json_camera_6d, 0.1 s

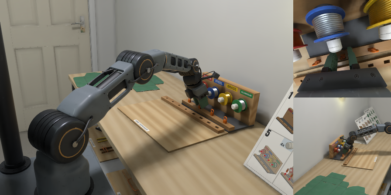R 244 23 1211, 39 79 48, 38 34 -86, 30. Base. Camera 1314, 2 -93 -37
{"arm": {"position": [0.244, 0.023, 1.211], "rotation": [0.838, -0.517, 0.174, 0.385, 0.335, -0.860], "gripper": 0.030}, "base": [0.000, 0.000, 0.000]}

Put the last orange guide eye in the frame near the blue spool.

{"arm": {"position": [0.245, 0.020, 1.208], "rotation": [0.838, -0.517, 0.174, 0.385, 0.335, -0.860], "gripper": 0.030}, "base": [0.000, 0.000, 0.000]}
